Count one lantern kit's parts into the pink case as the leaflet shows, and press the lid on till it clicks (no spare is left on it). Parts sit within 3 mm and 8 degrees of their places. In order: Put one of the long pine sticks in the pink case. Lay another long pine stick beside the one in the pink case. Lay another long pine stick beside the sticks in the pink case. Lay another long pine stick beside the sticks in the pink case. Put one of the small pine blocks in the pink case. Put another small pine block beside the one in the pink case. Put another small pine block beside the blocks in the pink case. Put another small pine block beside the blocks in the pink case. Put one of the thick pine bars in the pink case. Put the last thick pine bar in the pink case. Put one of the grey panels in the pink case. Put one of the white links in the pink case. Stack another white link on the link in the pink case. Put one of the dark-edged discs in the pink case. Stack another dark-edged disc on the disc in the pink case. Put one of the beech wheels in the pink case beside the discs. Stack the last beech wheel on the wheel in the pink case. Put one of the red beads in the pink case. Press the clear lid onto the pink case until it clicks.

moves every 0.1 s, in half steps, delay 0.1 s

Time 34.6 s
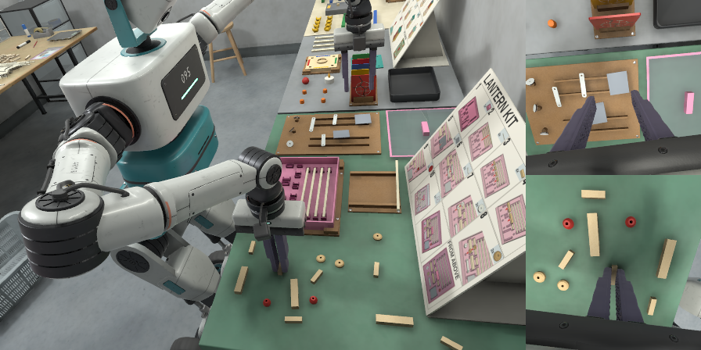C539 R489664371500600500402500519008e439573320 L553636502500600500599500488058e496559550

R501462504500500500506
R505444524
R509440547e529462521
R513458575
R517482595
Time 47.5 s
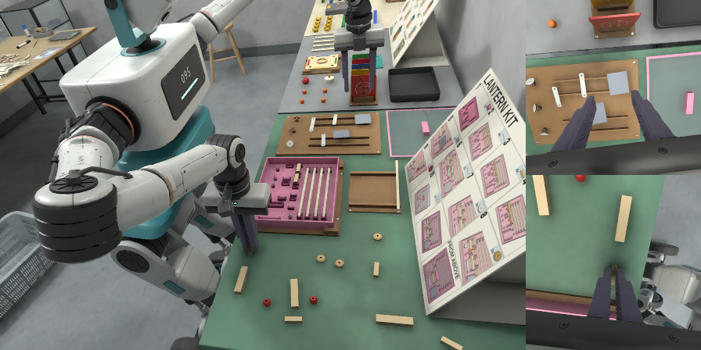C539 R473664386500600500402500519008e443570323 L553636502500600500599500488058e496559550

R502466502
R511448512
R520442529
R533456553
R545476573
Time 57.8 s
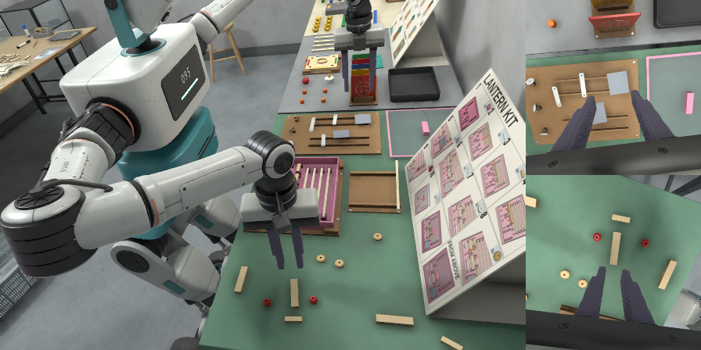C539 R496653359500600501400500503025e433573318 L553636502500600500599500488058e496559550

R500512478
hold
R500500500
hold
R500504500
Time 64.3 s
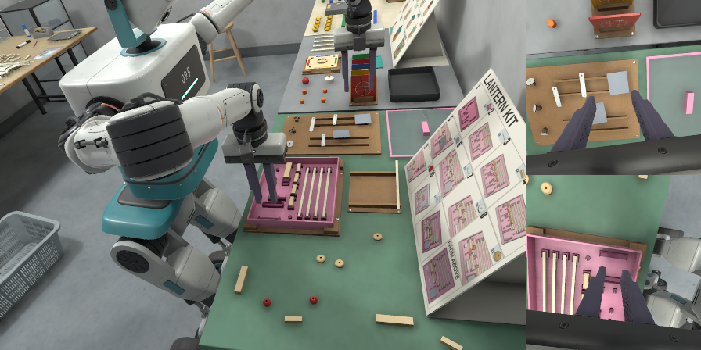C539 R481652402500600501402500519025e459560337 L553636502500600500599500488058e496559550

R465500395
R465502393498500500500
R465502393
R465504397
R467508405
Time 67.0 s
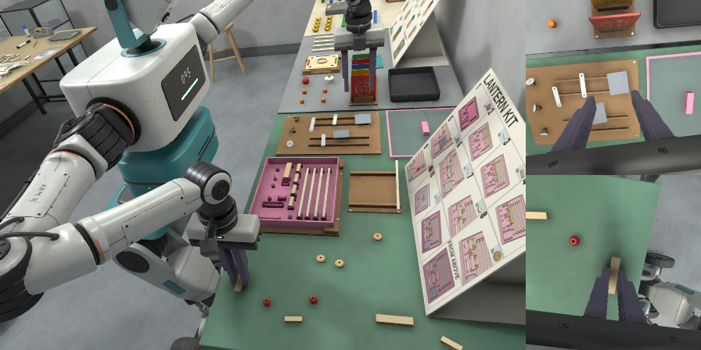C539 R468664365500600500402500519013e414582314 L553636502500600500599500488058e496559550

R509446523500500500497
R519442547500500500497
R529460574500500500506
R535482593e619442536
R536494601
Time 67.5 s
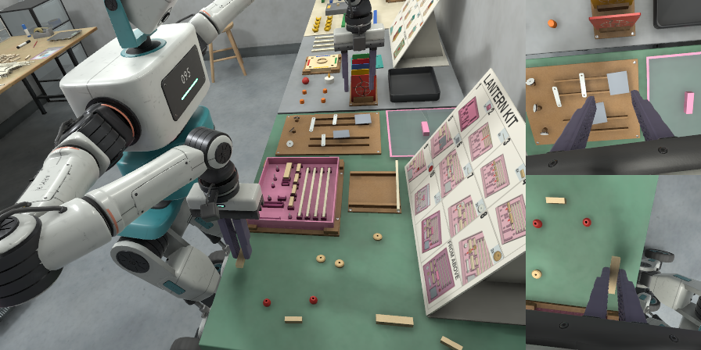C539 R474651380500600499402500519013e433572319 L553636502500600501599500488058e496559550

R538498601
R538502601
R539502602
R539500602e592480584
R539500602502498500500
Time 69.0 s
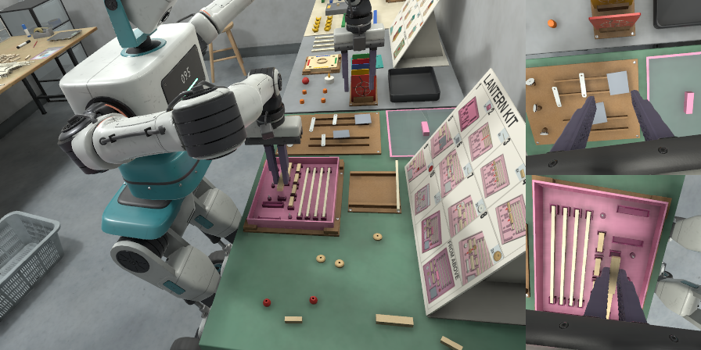C539 R492655429500600500402500518013e479566358 L553636502500600500599500488058e496559550

R500532500
R500522500500500500510e503502505
R500512500500500500505e500496502
hold
R500500498
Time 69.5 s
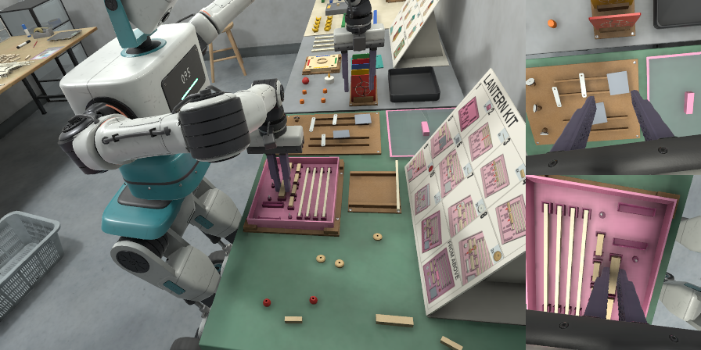C539 R492661429500600500402500519015e479568359 L553636502500600500599500488058e496559550

R500496498 L502502500
R500482500 L506514499
R500462500500498500512 L510532498
R501438496500490500500 L510560500
R504418487500482500500 L512578500500498498500e516544501
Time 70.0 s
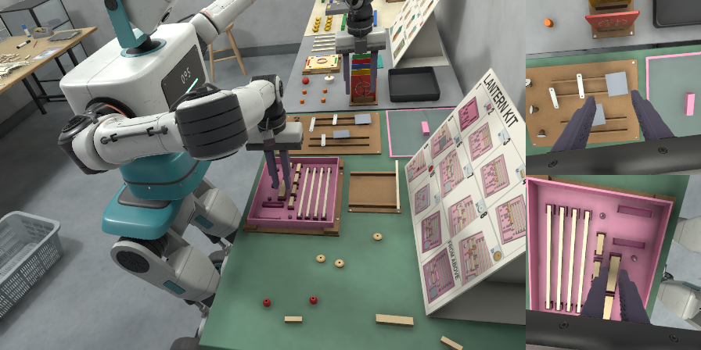C539 R492655428500600500401500517018e477564358 L555641502500600500599500488058e498562549

R504412471500478500500 L508572498
R506420450500478500500 L502552500
R508446427500478500500 L500526500
R511472410498478500500
R513490402498478502500
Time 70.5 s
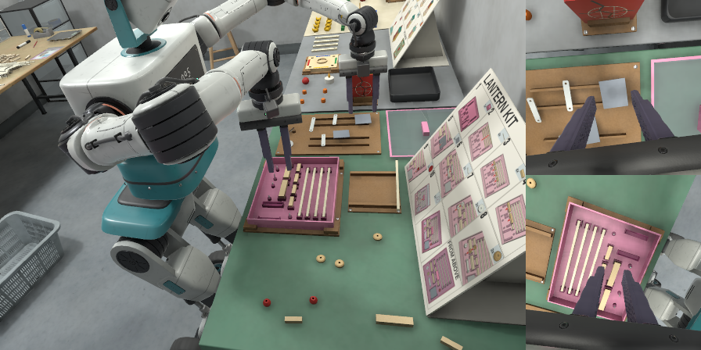C539 R494636415501600501400501497030e466560343 L556655502500600500599500489058e500569549

R515496399498478502500e442518434
R514500397498478500500e439518439
R512500398498478500500e441520446
R513502400498478500500
R515502399498478500500
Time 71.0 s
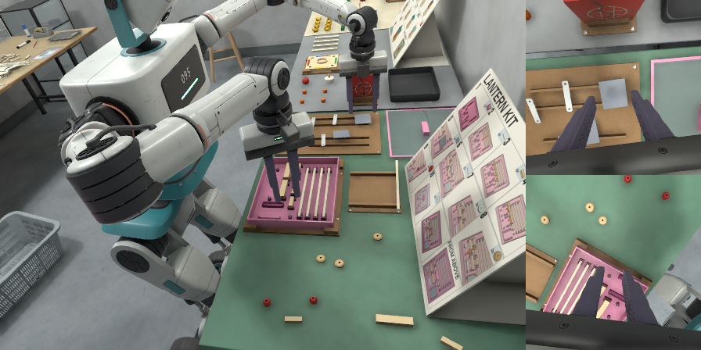C539 R498635388500600501403500476030e450566327 L556655502500600500599500488058e500568549

R514500397498478500500
R512500398498478500500
R513500400498478500500
R515500401498478498500e460512481
R514502404500478498500e469508488
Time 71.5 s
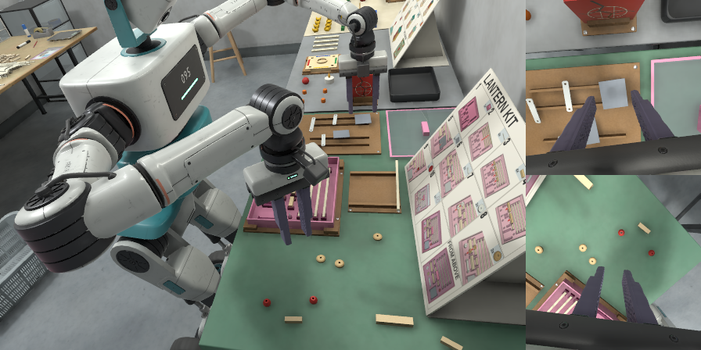C539 R502635360500600500410500456030e437572320 L556655502500600500599500488058e500568549

R513502410498480500500
R510506429498486500500
R505508454498490500500
R502506477
hold
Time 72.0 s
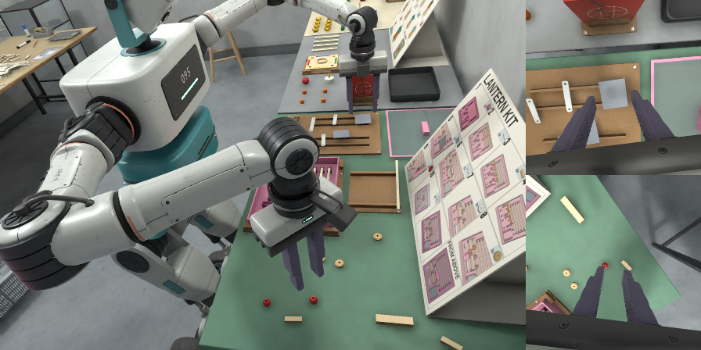C539 R504636341500600500417500444030e433574318 L556655502500600500599500489058e500568549

hold
hold
hold
L500518500
L500536500
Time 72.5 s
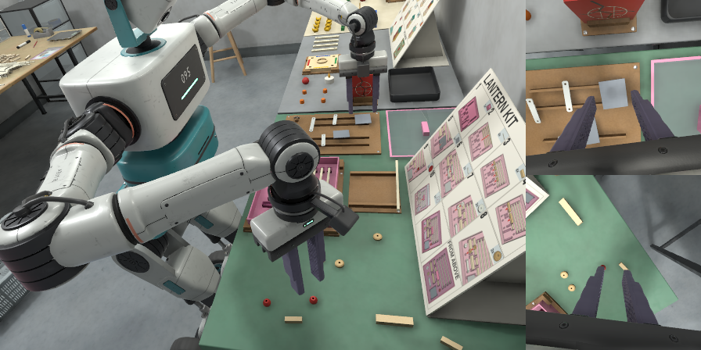C539 R504637341500600500417500444030e433574318 L556656502501600500599499488058e500569549

L500536500
L500524500
hold
L500504500
hold
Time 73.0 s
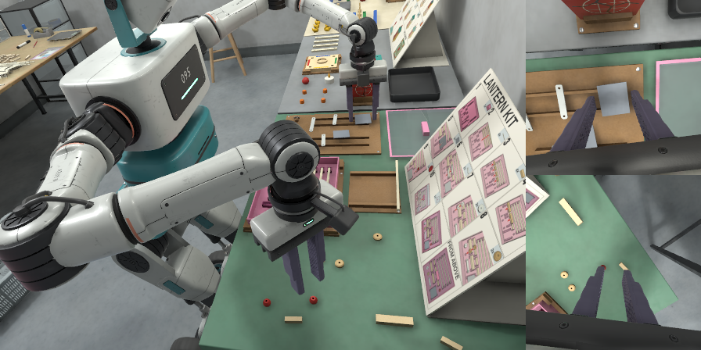C539 R504637341500600500417500444030e433574318 L556662502500600500599500489058e501571548

L500500500500500500484
hold
hold
hold
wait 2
L498490500
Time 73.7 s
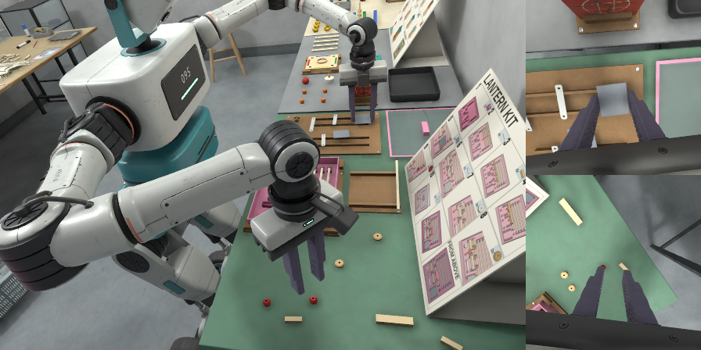C539 R504637341500600500417500444030e433574318 L556662502500600500599500489046e501571548

L498472498
L489460484
L467456458
L448464435500502502500
L440480424
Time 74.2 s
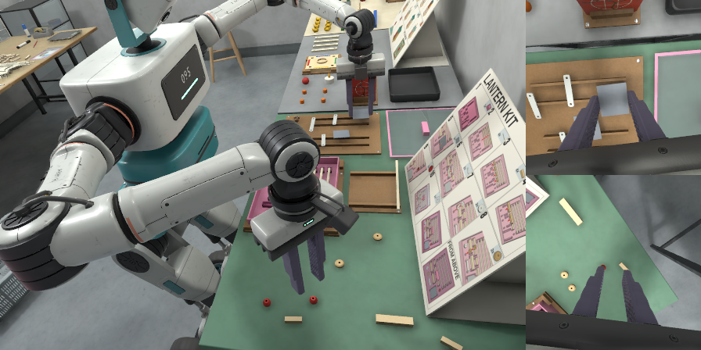C539 R504637341500600500417500444030e433574318 L551654496501600500599499488046e500567548

L437496419498502502500e510480469
L434500415498502500500
L432500415
L435500417500502500500
L437500417
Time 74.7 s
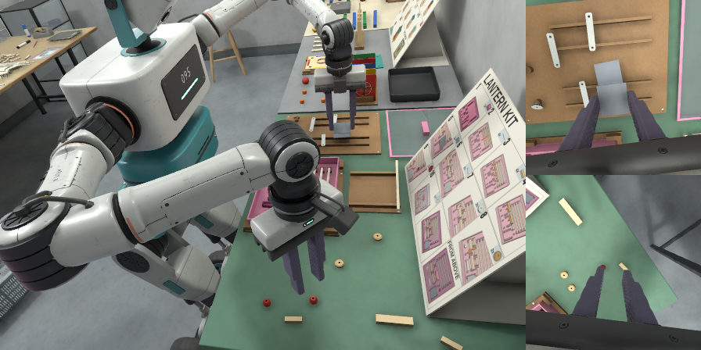C539 R504637341500600500417500444030e433574318 L533652473501600500599499487046e504562537

L435500417498502502500e515484440
L434500415
L435500417498504500500
L435500417
L435500417
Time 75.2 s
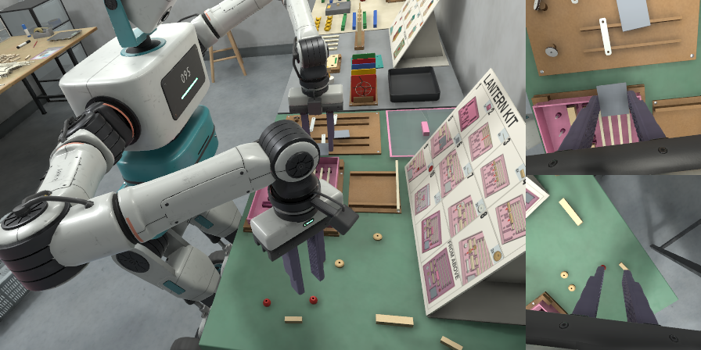C539 R504637341500600500417500444030e433574318 L516652451500600500599500484046e508558518

L435500417500502500500
L435500417e495492413
L437500417498502500500e489494413
L437500417498502500500e485498415
L437502417498502500500e483504416
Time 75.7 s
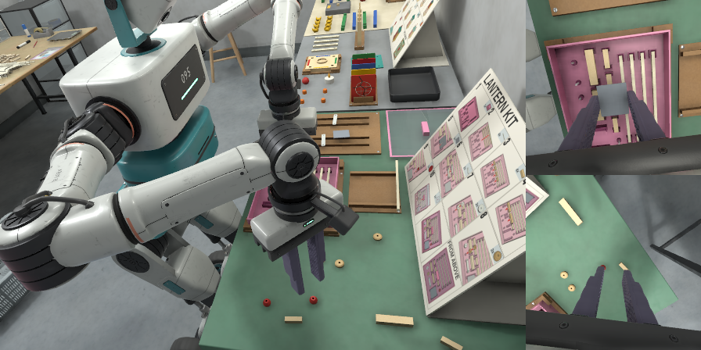C539 R504637341500600500417500444030e433574318 L498652428500600501599500483046e506557494

L437506421498502500500e479508416
L448512433
L464518454
L481516475498502500500
L492508491
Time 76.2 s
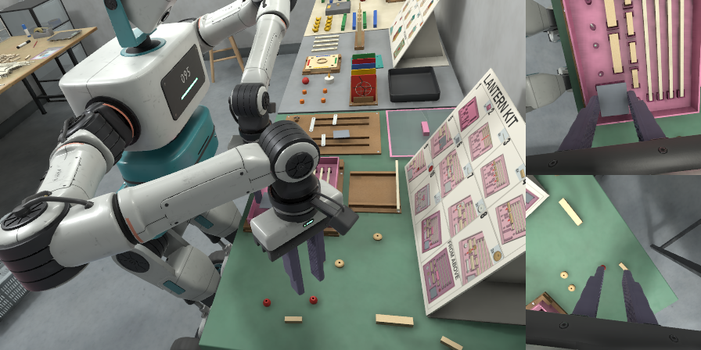C539 R504637341500600500417500444030e433574318 L484655411500600500598500482046e501560478

hold
hold
L502514502500498500500
L502526502
L502528502
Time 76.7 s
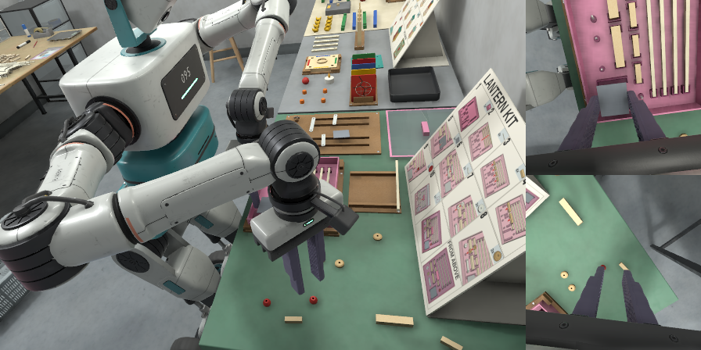C539 R504637341500600500417500444030e433574318 L484658410500600500598500482046e502562477

L500520500500500500510
L500512500500500500505
hold
L498500500
L500496500
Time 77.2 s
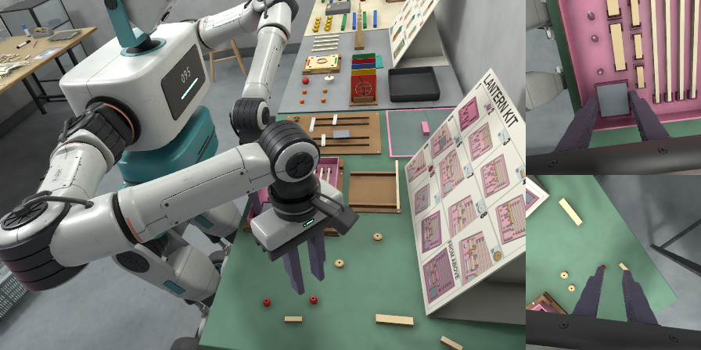C539 R504637341500600500417500444030e433574318 L484662410500600500598500482056e502563477

L500482500
L503466505500498500471
L516458529
L534460557
L544476579500498500500
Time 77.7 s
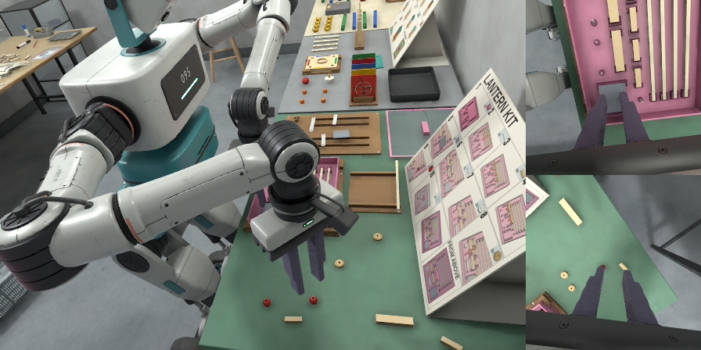C539 R504637341500600500417500444030e433574318 L487654415500600500598500483022e504558485

L548490588
L550498590e513490589
L550500590502498502500e507492588
L550500590
L550500590502498500500
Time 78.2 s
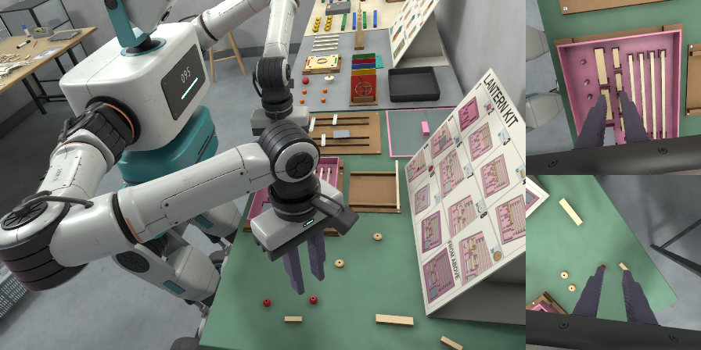C539 R504637341500600500417500444030e433574318 L500652439500600499599500484022e507556511

L550500590
L548500590502498500500
L550500590
L550502590500498500500e477508582
L550504588500496500500
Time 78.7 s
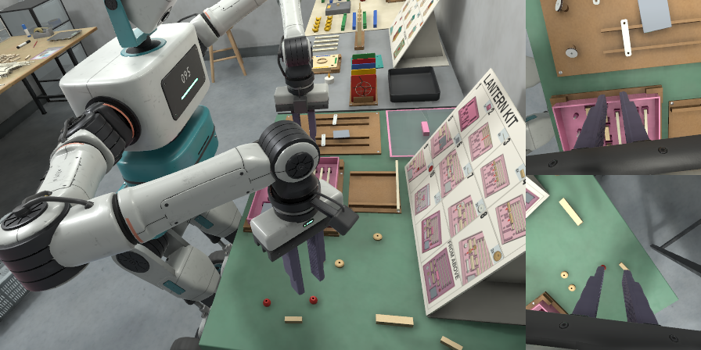C539 R504637341500600500417500444030e433574318 L514652463500600499599500486022e503558536

L545508581
L534514560
L521518537
L509512516
hold
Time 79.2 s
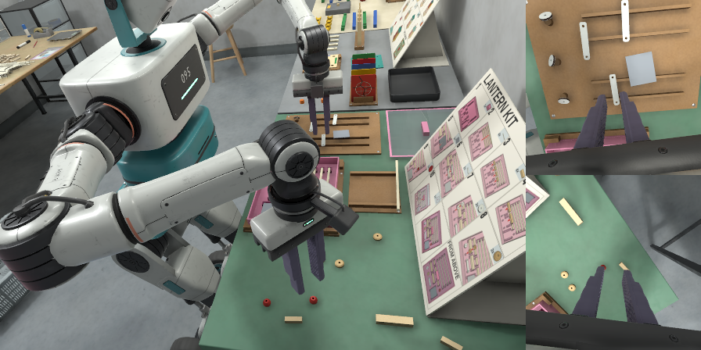C539 R504637341500600500417500444030e433574318 L523655480500600499599500487022e499562547

hold
L500500500
hold
L500510500
L500526500
L500534502
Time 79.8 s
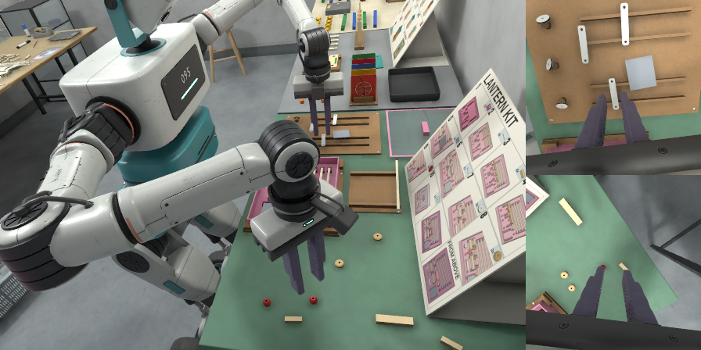C539 R504637341500600500417500444030e433574318 L523659480500600500599500487022e500564546

L500528502
L500518500
hold
hold
hold
